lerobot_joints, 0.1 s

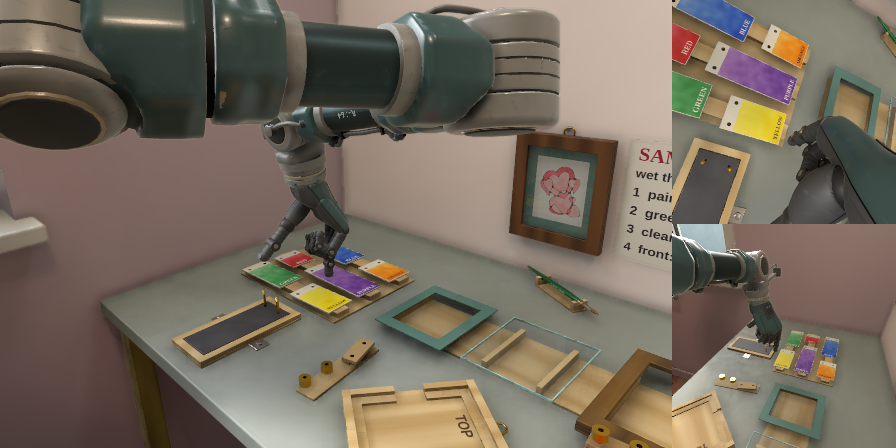R joints 51 81 -66 113 -111 79 -72, 420 -351 116, -9 45 -89, 27 -85 -46, 72, tips 15 -12 123, 15 106 124, 6 43 75, -10 40 66, -21 39 60. Torso joints 743. Base. Camera -308 -279 449, 92 -17 -35, -19 -98 -4
{"j1.pos": 50.5, "j2.pos": 81.5, "j3.pos": -65.9, "j4.pos": 113.4, "j5.pos": -111.4, "j6.pos": 78.9, "j7.pos": -72.4, "grip.pos": 75, "thumb_x.pos": 15.1, "thumb_y.pos": -12.3, "thumb_z.pos": 123.0, "index_x.pos": 15.5, "index_y.pos": 105.5, "index_z.pos": 123.8, "middle_x.pos": 6.0, "middle_y.pos": 43.3, "middle_z.pos": 74.5, "ring_x.pos": -9.8, "ring_y.pos": 39.9, "ring_z.pos": 66.0, "little_x.pos": -20.9, "little_y.pos": 38.5, "little_z.pos": 59.8, "t1.pos": 742.9, "forward.pos": 0.0, "left.pos": 0.0, "turn_left.pos": 0.0}

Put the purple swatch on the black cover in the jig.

{"j1.pos": 52.1, "j2.pos": 79.2, "j3.pos": -65.9, "j4.pos": 113.1, "j5.pos": -121.5, "j6.pos": 81.9, "j7.pos": -76.0, "grip.pos": 75, "thumb_x.pos": 14.9, "thumb_y.pos": -12.0, "thumb_z.pos": 123.1, "index_x.pos": 15.4, "index_y.pos": 105.6, "index_z.pos": 124.0, "middle_x.pos": 6.2, "middle_y.pos": 43.2, "middle_z.pos": 74.5, "ring_x.pos": -9.8, "ring_y.pos": 39.9, "ring_z.pos": 66.1, "little_x.pos": -20.7, "little_y.pos": 39.0, "little_z.pos": 59.5, "t1.pos": 742.9, "forward.pos": -0.1, "left.pos": 0.0, "turn_left.pos": 0.0}
